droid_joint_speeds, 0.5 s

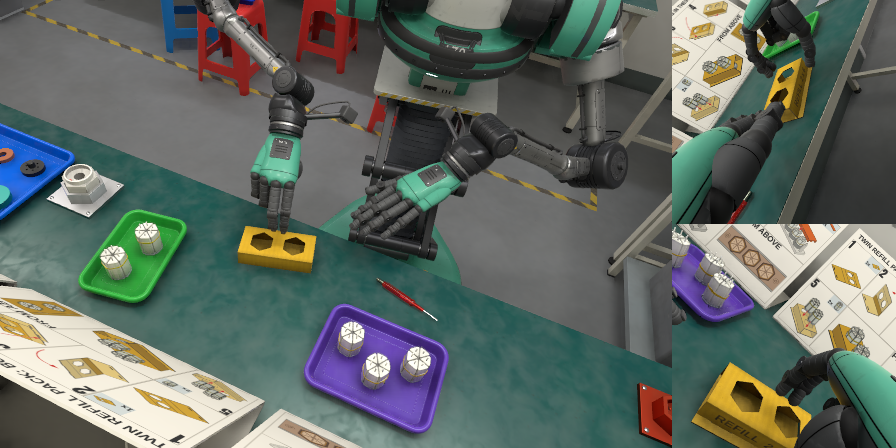R joints 28 79 -39 135 23 -53 66, 473 -242 865, 25 3 -97, 96 7 26, 56, tips 15 12 124, 23 84 126, 6 82 125, -10 40 66, -21 39 59. L joints 35 28 -47 125 36 -71 8, 413 -37 852, 10 -11 -99, -58 80 -15, 28, tips 55 -104 74, 26 -141 100, 4 -153 102, -17 -145 97, -39 -121 88. Torso joints 219. Base. Camera 994 -105 1470, -65 -5 -75, -20 97 11

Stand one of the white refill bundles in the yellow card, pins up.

[-0.04, 0.46, 0.12, -0.42, 0.54, 0.44, 0.73, 0.44, -0.002, -0.002, 0.000, 0.000, -0.004, -0.001, 0.001, 0.001, 0.000, 0.000, 0.000, 0.002, 0.000, 0.000, 0.000, 0.00, 0.00, 0.00, 0.00, 0.00, 0.00, 0.00, 0.70, 0.000, 0.000, 0.000, 0.000, 0.000, 0.000, 0.000, 0.000, 0.000, 0.000, 0.000, 0.000, 0.001, -0.003, -0.004, 0.000, 0.000, 0.000, 0.000]
